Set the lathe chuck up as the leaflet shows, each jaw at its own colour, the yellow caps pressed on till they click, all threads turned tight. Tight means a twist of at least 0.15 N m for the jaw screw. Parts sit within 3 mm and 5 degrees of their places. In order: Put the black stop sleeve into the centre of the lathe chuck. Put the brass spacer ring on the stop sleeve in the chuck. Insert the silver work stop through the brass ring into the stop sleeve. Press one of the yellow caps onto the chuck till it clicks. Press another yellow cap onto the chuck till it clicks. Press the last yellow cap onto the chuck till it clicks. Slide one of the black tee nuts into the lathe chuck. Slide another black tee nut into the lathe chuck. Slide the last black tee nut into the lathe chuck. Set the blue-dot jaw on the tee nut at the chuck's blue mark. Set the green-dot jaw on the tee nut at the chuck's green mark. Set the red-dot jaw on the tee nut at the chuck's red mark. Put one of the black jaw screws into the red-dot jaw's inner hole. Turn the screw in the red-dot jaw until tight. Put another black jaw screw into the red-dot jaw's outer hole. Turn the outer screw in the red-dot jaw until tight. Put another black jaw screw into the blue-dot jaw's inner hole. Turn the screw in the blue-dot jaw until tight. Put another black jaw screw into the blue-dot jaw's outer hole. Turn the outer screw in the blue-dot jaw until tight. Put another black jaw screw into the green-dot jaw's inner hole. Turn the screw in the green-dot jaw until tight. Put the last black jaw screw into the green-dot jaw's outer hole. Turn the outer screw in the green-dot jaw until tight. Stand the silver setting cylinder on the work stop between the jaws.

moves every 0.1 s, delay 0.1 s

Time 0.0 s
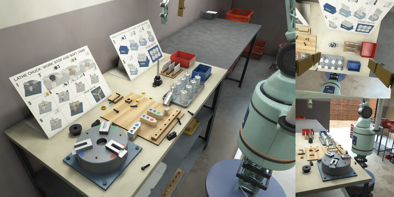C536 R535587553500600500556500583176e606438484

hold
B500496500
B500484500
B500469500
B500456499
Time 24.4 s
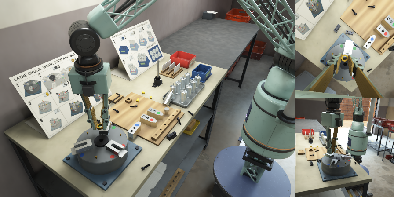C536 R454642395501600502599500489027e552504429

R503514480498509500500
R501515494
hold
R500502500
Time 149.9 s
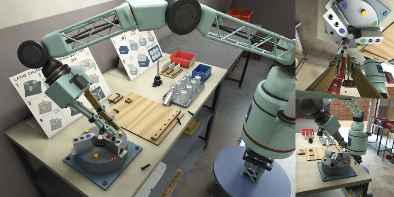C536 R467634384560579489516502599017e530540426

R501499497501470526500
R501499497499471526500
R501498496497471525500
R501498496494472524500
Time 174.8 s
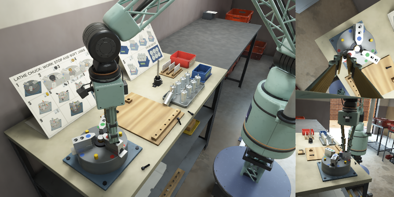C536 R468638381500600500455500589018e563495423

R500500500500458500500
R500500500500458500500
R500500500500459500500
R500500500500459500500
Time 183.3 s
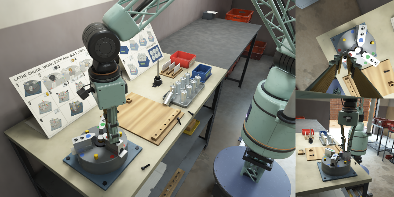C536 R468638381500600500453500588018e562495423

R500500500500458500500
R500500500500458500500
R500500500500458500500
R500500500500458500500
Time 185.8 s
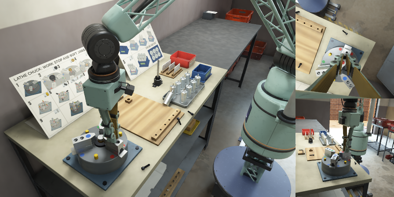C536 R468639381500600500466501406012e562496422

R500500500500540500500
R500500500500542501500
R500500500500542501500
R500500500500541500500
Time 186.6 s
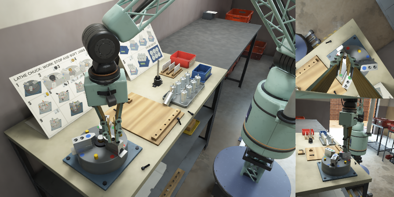C536 R468639381500600500400500496012e562496422

R500500500500542500500
R500500500500542500500
R500500500500541500500
R500500500500542500500
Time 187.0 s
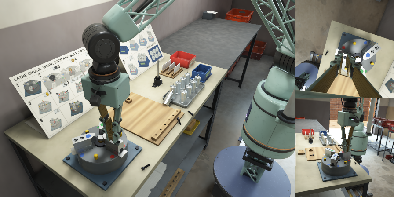C536 R468639381500600500416500554012e562496423

R500500500500542500500
R500500500500541500500
R500500500500541500500
R500500500500542500500
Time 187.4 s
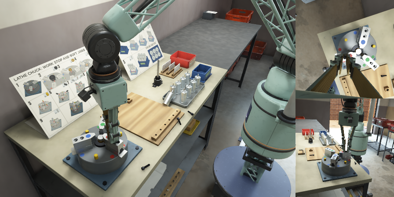C536 R468639381500600500463500593012e562496423

R500500500500542500500
R500500500500541500500
R500500500500541500500
R500500500500541500500
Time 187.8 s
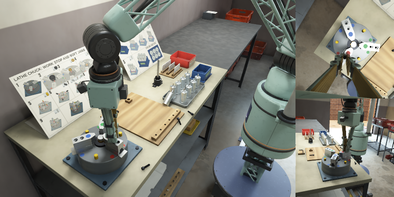C536 R468639381500600500523500597012e562495423

R500500500500542499500
R500500500500542499500
R500500500500542500500
R500499500500542500500
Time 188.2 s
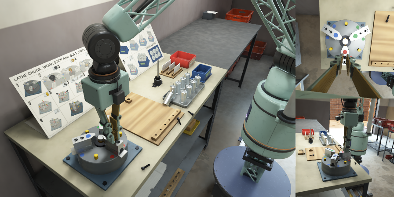C536 R468639381500600500575500567012e562496423

R500499500500542500500
R500500500500541500500
R500500500500541500500
R500499500500542500500
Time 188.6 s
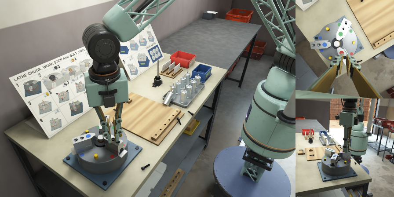C536 R468639381500600500598500519012e562496423

R500499500500542500500
R500499500500531500500
R500499500500514500500
hold
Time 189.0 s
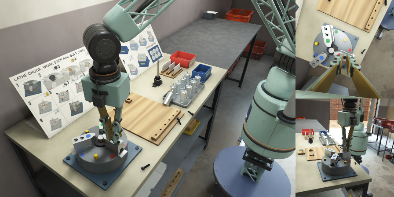C536 R468639381500600500592500462012e562496423

hold
R500499500500500500510
R500499500500500500506
hold
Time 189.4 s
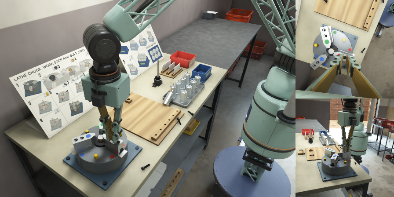C536 R468639381500600500592500461019e562495423

hold
hold
R500499500
R500498500500496499500
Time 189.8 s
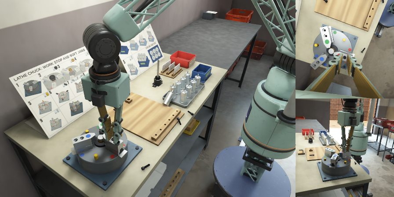C536 R468639381500600500592500461018e562495423

R500499500500481500500
R500500500500467500500
R501500500500459500500
R500500500500458500500
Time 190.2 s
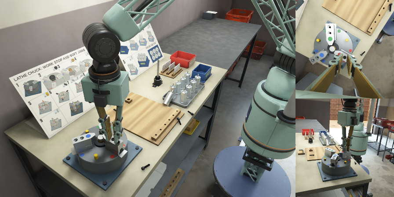C536 R468638381500600500600500493018e562495423

R500500500500458500500
R500500500500458500500
R500500500500458500500
R500500500500458500500
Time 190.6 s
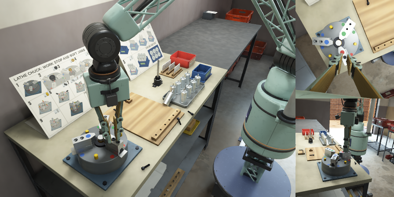C536 R468638381500600500585500552018e563495423

R499500500500459500500
R500500500500459500500
R500500500500458500500
R500500500500458500500
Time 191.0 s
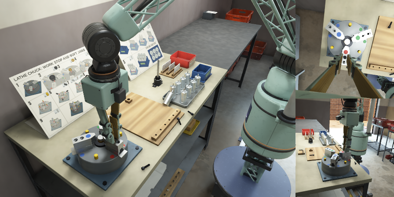C536 R468638381500600500540500592018e562495423

R500500500500458500500
R500500500500459500500
R500500500500458500500
R500500500500459500500
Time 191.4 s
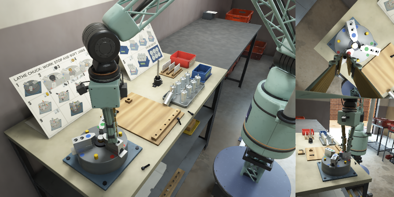C536 R468638381500600500480500598018e562496423

R500500500500459500500
R500500501500458500500
R500500501500458500500
R500500500500458500500
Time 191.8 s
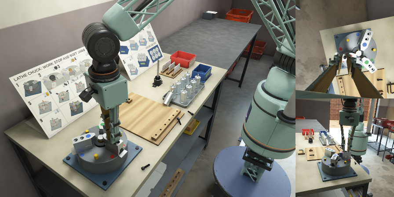C536 R468638381500600500427500569018e562496423

R500500500500459500500
R500500500500459500500
R500500500500459500500
R500500500500458500500
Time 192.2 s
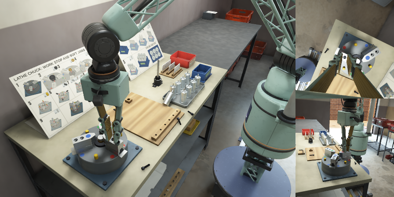C536 R468638381500600500401500515018e562496423

R500500500500458500500
R500500500500458500500
R500500500500459500500
R500500500500458500500
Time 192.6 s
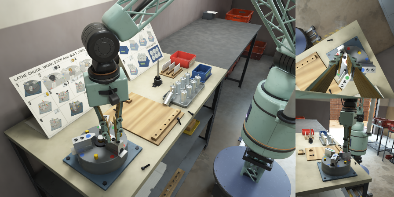C536 R468638381500600500411500455018e562496423

R500500500500458500500
R500500500500459500500
R500500500500461500500
R500502500500474500500
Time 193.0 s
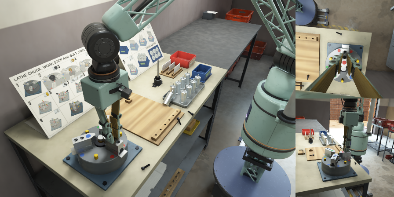C536 R468638381500600500452500412018e562496422

R501503500499489500500
hold
hold
hold
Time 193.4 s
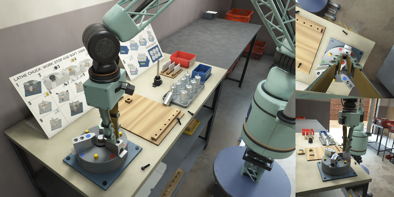C536 R469639381500600500468500405018e562496423

R499501500500501500482
hold
hold
hold
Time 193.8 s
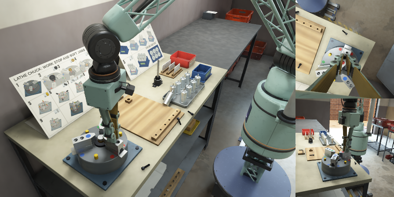C536 R468639381500600500467500405011e562496423

R500500500500502500500
R500500500500515500500
R500500500500532500500
R500500500500541500500
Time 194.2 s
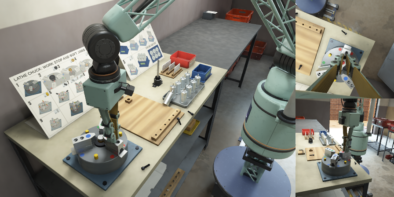C536 R468639381500600500454500411010e562496423

R500500500500543500500
R500500500500543500500
R500500500500542500500
R500500500500543500500
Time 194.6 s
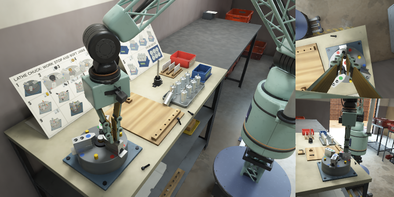C536 R468639381500600500410500456010e562496423

R500500500500542500500
R500500500500543500500
R500500500500543500500
R500500500500542499500
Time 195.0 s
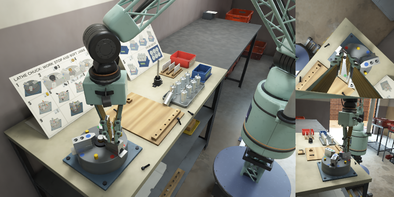C536 R468639381500600500401500517010e562496423

R500500500500543499500
R500500500500543500500
R500500500500542500500
R500500500500542500500
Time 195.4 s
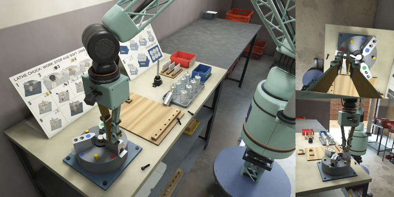C536 R468639381500600500430500571010e562496423

R500500500500543500500
R500500500500543500500
R500500500500543500500
R500500500500542500500
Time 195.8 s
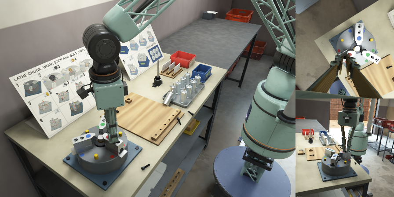C536 R468639381500600500485500599010e562496423

R500500500500540500500
R500500500500527500500
R500500500500511500500
hold
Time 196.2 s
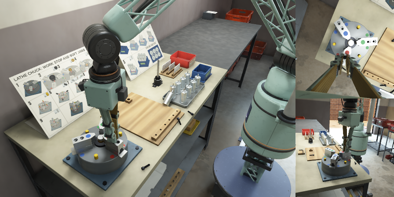C536 R468639381500600500532500595010e562496422

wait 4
R500501500
hold
hold
R500501500500517500500
R500501500500534500500
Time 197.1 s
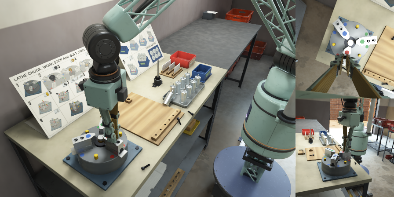C536 R468639381500600500540500592010e562496422

R500501500500542500500
R500501500500542500500
R500501500500539500500
R500501500500528500500
